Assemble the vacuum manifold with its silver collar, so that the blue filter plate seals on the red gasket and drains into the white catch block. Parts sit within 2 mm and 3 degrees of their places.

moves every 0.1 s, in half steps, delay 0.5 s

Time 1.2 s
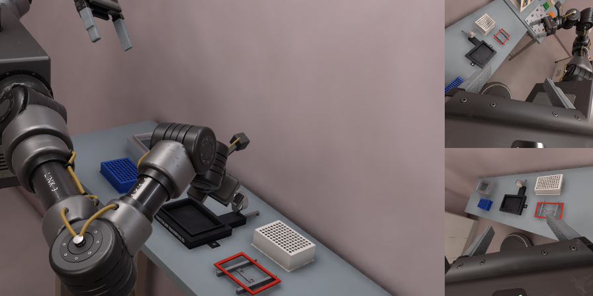C527 R511679553512566574587528461110e467655456 L453635626542568440451462422110e419606727

hold
L501506506
L506518517502502500500
L512536534504504501500
L518556551508508501500
L522572565514514500500
L525580574518518500500
L528586578520518501500
L528588578520518501500
L528588578520518501500e470540526
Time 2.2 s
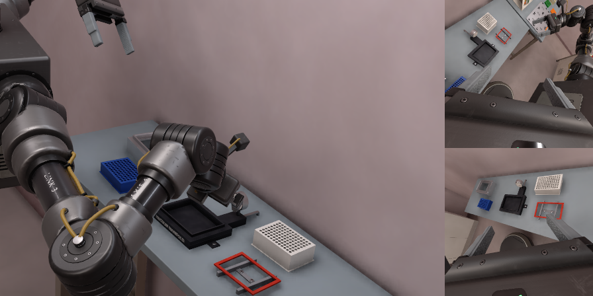C527 R511679552512566574587528461110e467655455 L455641632541570441449464422110e417613731

L526586580520520501500e469526522
L526586582520518501500e476526517
L526586580520518499500e480518512
L528588578520518499500e485510508
L530586581520520499500
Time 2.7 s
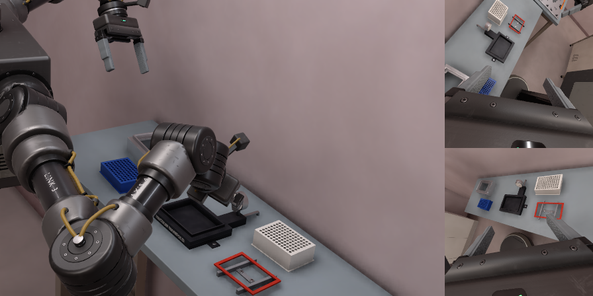C527 R511679552512566574587528461110e467655455 L462662650532578446437475427110e413628738

L528586580520520501500e500512502
L528588580522518501500e506508499
L528586580522518501500e510508497
L528586580520518499500
L528584578518518498500
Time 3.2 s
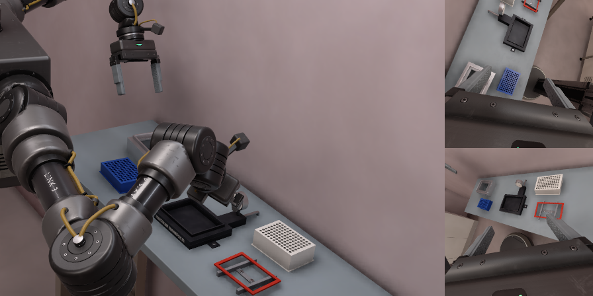C527 R511679552512566574587528461110e467655455 L469683669524586455425487435110e408632741

L528582576518516500500
L524572564514510500500
L520558549
L512538532502502498500
L506518517
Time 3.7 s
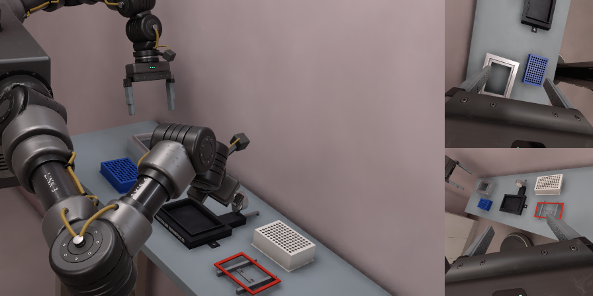C527 R511679552512566574587528461110e467655456 L476704689518593466416497446110e410636741

L501506506
L502502500
hold
hold
hold
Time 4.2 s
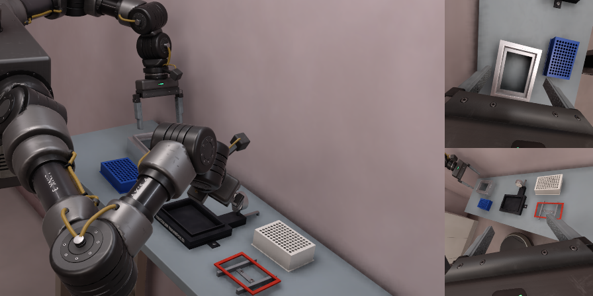C527 R511679553512566574587528461110e467655456 L481716700516594471413500451110e413641740

L498500500
hold
R502502500502502502500
R504504499503506506500
R508508497505510509500
R510510497505512511500e496522501
